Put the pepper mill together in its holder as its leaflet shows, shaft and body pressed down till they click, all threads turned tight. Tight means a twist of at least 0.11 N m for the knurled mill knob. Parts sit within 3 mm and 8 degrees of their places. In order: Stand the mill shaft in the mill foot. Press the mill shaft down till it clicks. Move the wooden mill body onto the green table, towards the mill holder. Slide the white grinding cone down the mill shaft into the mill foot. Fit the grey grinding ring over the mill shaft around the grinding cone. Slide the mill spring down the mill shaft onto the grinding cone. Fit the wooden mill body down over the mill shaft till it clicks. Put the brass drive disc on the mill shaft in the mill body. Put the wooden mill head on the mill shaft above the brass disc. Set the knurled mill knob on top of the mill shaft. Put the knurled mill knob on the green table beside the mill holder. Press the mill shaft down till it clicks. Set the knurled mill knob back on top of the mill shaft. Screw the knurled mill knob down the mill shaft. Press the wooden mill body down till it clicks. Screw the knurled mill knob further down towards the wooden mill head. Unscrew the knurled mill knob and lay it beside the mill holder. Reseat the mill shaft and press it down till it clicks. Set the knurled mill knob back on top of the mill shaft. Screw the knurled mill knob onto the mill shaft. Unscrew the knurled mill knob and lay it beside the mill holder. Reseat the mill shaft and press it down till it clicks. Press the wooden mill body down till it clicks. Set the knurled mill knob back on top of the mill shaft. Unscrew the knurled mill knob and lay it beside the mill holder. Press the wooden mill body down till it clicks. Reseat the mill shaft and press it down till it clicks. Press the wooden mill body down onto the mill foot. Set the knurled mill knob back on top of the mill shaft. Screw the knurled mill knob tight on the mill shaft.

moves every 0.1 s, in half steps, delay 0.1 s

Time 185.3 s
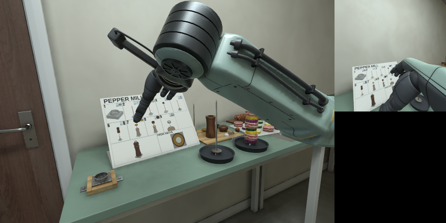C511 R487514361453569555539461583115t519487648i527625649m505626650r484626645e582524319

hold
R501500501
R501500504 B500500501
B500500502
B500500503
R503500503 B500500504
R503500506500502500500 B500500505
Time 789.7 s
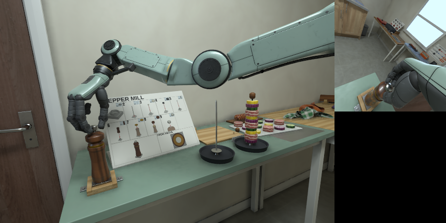C511 R440532372500600500440500420023t520534648i531576650m508575650r486548580e531496367

Rt500503500i500495500m500495500
Rt500503500i500497500m500495500
Rt500506499i499496499m500497499
Rt501519494i498491496m499492495r500500497
Rt503532488i497485494m499487493r500500496
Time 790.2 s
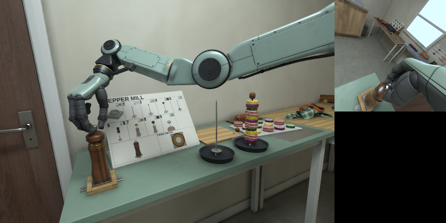C511 R440532372500600500440500420017t520535649i531571650m508571650r486548580e531496367

Rt504534487i497484494m499486493
Ri497483493m499485493r500500496
hold
Ri497482493r500500497
Rt503532487r500501497
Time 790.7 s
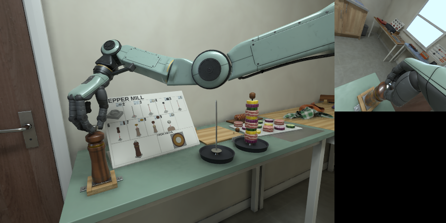C511 R440532372500600500440500420014t520538648i531571650m507570649r486548574e531496367

R500500500
R500504500r500501497
R500510500
R501514502r500501497
R501516502500504500500
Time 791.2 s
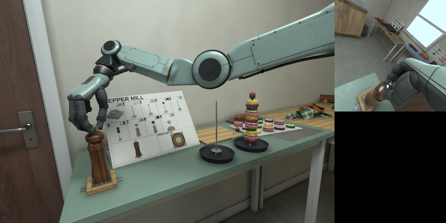C511 R440532372500600500440500420013t519538648i531571650m507570649r486550570e531496367

R500516500500520500500
R500516500500536497500r500502499
R500516500500546497500
R500516500502556499500
R502516499500562497500
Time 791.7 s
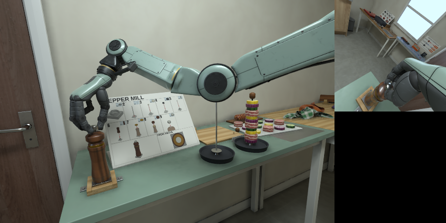C511 R440532372499600500422499437013t518539647i531571650m507569649r486552567e535506365

R502516499499568498500
R500516500500576500500
R502516499500580497500
R502516499500582497500
R500516497502584496500
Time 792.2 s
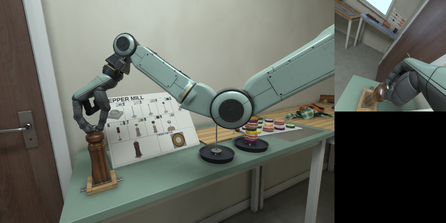C511 R441532372499600499400499508013t518539647i531571650m507569649r486552567e540523353

R500516497502586496500t506531488i496481493
R500516497502586499500
R500516497502584499500
R499516498502582496500
R499516498502580496500
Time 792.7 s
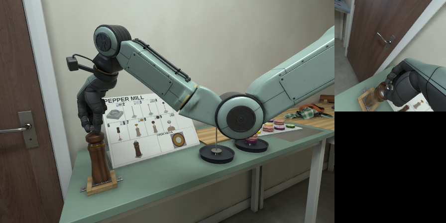C511 R441532372498600499437500577013t519539648i531572650m507569649r486552567e535520340

R500516497502572496500
R500516497502564496500
R499516498500562497500
R500516500500554497500
R500516497500546497500i496480492m501487495
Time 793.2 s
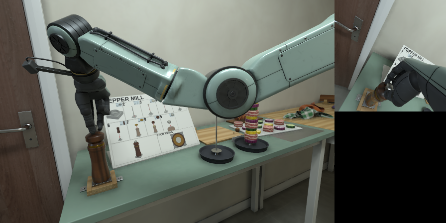C511 R441532372499600500496500600013t519539648i531572650m507569648r486552567e526503335

R500516497500540497500
R499516498500524497500
R500516500499508498500
hold
hold
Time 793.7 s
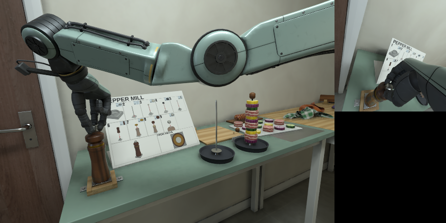C511 R441532372499600501520500598013t519538648i532571650m508569649r486552567e523493335

R499512498
R500508497
R499504498
R499502498
hold
hold
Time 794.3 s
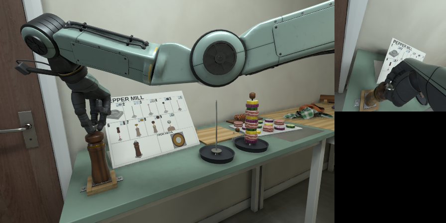C511 R440532371500600500520500598013t520538648i532571650m508569650r486552567e523493335

Rt503516495i497489496m499493497
Rt499500500i500499500m500499500
Rt500499500i500501500m500501500
hold
Rt500501500i500501500m500501500
Rt500500499i500501500m500502500
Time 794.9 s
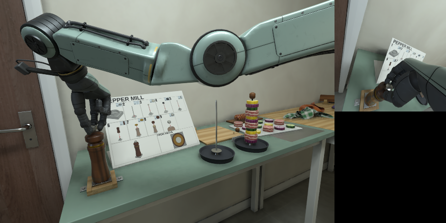C511 R440532371500600500520500598017t520536648i533573650m508571650r486552567e523493335

Rt500496499i500505499m500506500r500500501
Rt500492500i500510499m500513500r500498505
Rt500491501i499511499m500515500r500499506
Rt500496501i498506500r500499506
Rt500500501i498501501m500502501r500499506
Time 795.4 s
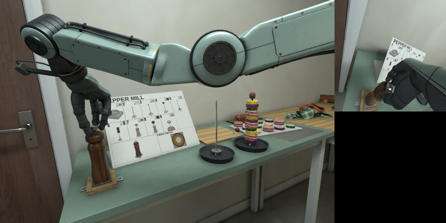C511 R440532371500600500520500598034t520529648i533582649m508582649r486551571e523493335

Ri499498501m500497501r500498505
Rt500502500r500498505
Rt500501500
hold
hold
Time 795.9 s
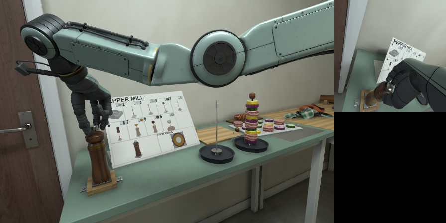C511 R440532371500600500520500598034t520529649i531583650m508583650r486548580e523493335

R501500502500484500500
R501500502500466500500
R503502500500458500500
R500500500500450500500
R500500500500444500500
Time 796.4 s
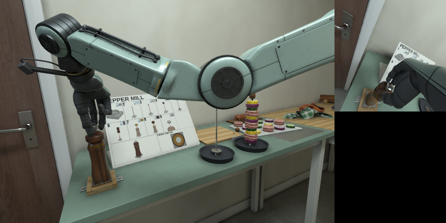C511 R441532371500600500488500599034t520529649i531583650m508583650r486548580e528507336

R501500502500440500500
R501502502500432500500
R501502502500424500500
R501500502498420501500
R500500503498418501500
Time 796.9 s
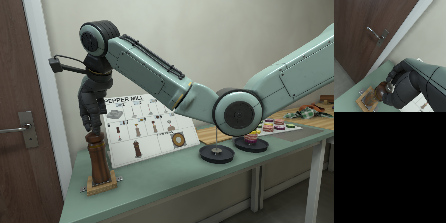C511 R441532371501600501434500575034t520529649i531582650m508583650r486548580e535520340

R500500503498416501500
R500500503497416500500
R501500502497416500500
R498498501497418500500
R498500501497420500500
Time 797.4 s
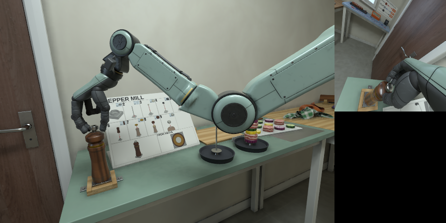C511 R441532372500600501400501496034t520529649i531582650m508583650r486548580e539521355

R498498501497424500500
R500500500497430500500
R500498500497432500500
R500498500497438500500
R501498502497448500500
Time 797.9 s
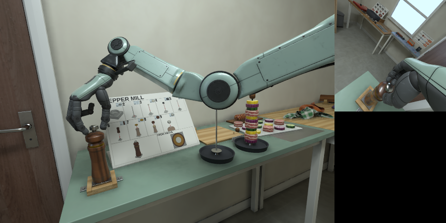C511 R440532372500600501425501434034t520529649i531582650m508583650r486548580e534505365

R500500500497458500500
R500498500499476498500
hold
hold
hold
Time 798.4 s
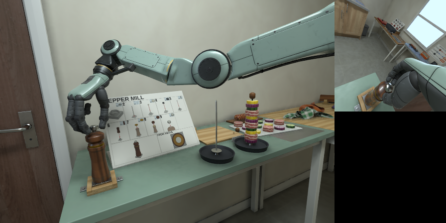C511 R440532372500600500440500420034t520529649i531582650m508583650r486548580e531495367

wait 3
Rt500502500i500497500m500497500
Rt500505500i500494500m500494500
Ri500494500
Rt500505500i500493500m500494500
Rt500504500i500494500m500494500
Rt500504500i500493500m500494500
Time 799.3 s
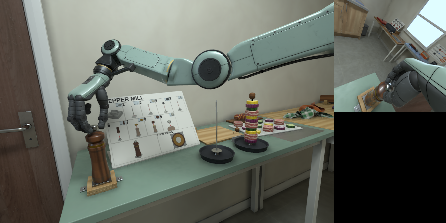C511 R440532372500600500440500420023t520534649i531576650m508577650r486548580e531496367

Rt499500500i500498500m500494500
Rt500508498i499495498m500496498
Rt502522493i498489496m499491495r500500497
Rt503533488i497485494m499488493r500500496
Rt503526491i498488495m499490495
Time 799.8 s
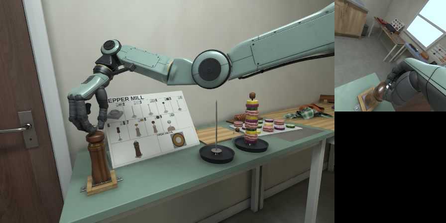C511 R440532372500600500440500420015t520537649i531572650m508571650r486548578e531496367

Ri498486495m500490495r500500497
Rr500500497
Rr500500497
Rr500501497
R500498500i496486495r500501497
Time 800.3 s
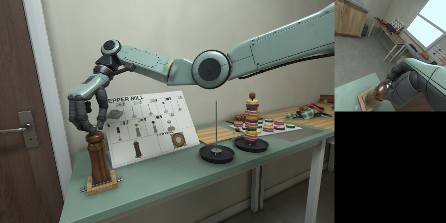C511 R440532372500600500440500420014t520538648i532572650m508571649r487548573e531496367

R500494500
R500488500r500501497
R500490500
R500494500
Ri497485495m499490496r500501498
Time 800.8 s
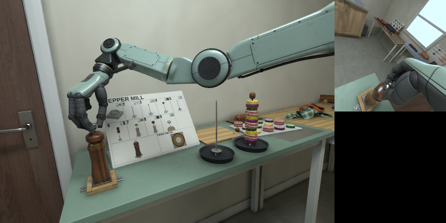C511 R440530372500600500440500420014t520538648i531572650m508571649r486550569e531495367

R500498500
Rt503528490i497483494m500488495r500501499
Rt504531488i496482493m500487494
Rt504533486i496480492m500486493
hold
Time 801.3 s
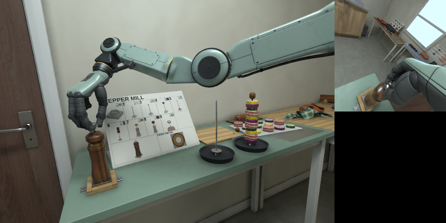C511 R440530372500600500440500420014t520538648i531572650m508570649r486551567e531494367

hold
R500504500
R500508500
R501512502
R501512502
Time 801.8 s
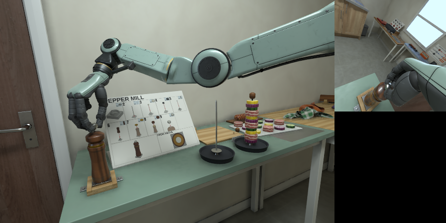C511 R440531372500600500440500420013t520539648i532572650m508571649r486551567e531495367

R502512499
R502514499
R500518500
R498520501
hold
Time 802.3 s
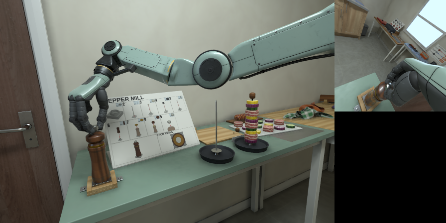C511 R440532372499600500440500420013t520539648i531572650m508570649r486551567e531496367

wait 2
R501516502
R501514502502502499500
R500514500500518500500
R500514500499536498500i496480492m499487495
R501514502500546497500
